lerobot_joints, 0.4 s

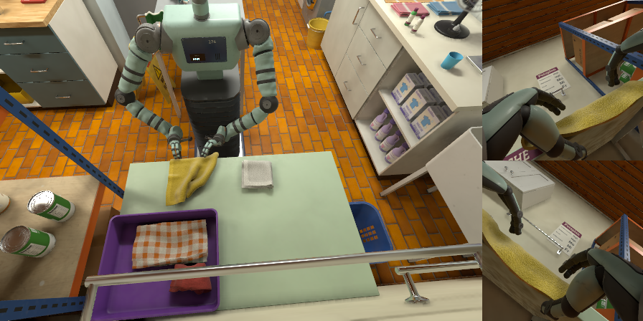R joints 27 43 -72 93 -69 -88 162, 475 -161 827, 95 21 -24, 24 0 97, 50, tips 13 8 104, 18 71 105, 4 70 105. L joints 52 20 -99 78 -46 -100 168, 476 -39 827, 86 -45 -23, -25 2 -97, 62, tips 13 -2 105, 18 -76 106, 4 -76 105. Torso joints 241. Base. Camera 1023 79 1716, -50 5 -86, 8 100 1
{"right_j1.pos": 27.1, "right_j2.pos": 43.2, "right_j3.pos": -72.0, "right_j4.pos": 92.8, "right_j5.pos": -68.6, "right_j6.pos": -87.6, "right_j7.pos": 161.9, "right_grip.pos": 62, "right_thumb_x.pos": 13.0, "right_thumb_y.pos": 7.8, "right_thumb_z.pos": 104.3, "right_index_x.pos": 17.7, "right_index_y.pos": 70.5, "right_index_z.pos": 105.1, "right_middle_x.pos": 3.7, "right_middle_y.pos": 70.4, "right_middle_z.pos": 105.0, "left_j1.pos": 52.0, "left_j2.pos": 19.8, "left_j3.pos": -98.7, "left_j4.pos": 78.1, "left_j5.pos": -46.3, "left_j6.pos": -100.0, "left_j7.pos": 168.2, "left_grip.pos": 77, "left_thumb_x.pos": 12.6, "left_thumb_y.pos": -2.0, "left_thumb_z.pos": 104.5, "left_index_x.pos": 17.5, "left_index_y.pos": -76.3, "left_index_z.pos": 105.6, "left_middle_x.pos": 3.7, "left_middle_y.pos": -76.4, "left_middle_z.pos": 105.2, "t1.pos": 241.0, "forward.pos": 0.0, "left.pos": 0.0, "turn_left.pos": 0.0}

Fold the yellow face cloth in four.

{"right_j1.pos": 27.3, "right_j2.pos": 42.1, "right_j3.pos": -71.6, "right_j4.pos": 90.2, "right_j5.pos": -70.4, "right_j6.pos": -89.0, "right_j7.pos": 164.3, "right_grip.pos": 62, "right_thumb_x.pos": 13.2, "right_thumb_y.pos": 7.5, "right_thumb_z.pos": 104.3, "right_index_x.pos": 17.7, "right_index_y.pos": 70.2, "right_index_z.pos": 105.1, "right_middle_x.pos": 3.7, "right_middle_y.pos": 70.6, "right_middle_z.pos": 105.0, "left_j1.pos": 51.6, "left_j2.pos": 18.5, "left_j3.pos": -98.1, "left_j4.pos": 74.8, "left_j5.pos": -47.8, "left_j6.pos": -101.1, "left_j7.pos": 170.0, "left_grip.pos": 72, "left_thumb_x.pos": 12.6, "left_thumb_y.pos": -6.5, "left_thumb_z.pos": 104.5, "left_index_x.pos": 17.5, "left_index_y.pos": -74.9, "left_index_z.pos": 105.6, "left_middle_x.pos": 3.7, "left_middle_y.pos": -74.9, "left_middle_z.pos": 105.2, "t1.pos": 241.0, "forward.pos": 0.1, "left.pos": 0.0, "turn_left.pos": 0.0}
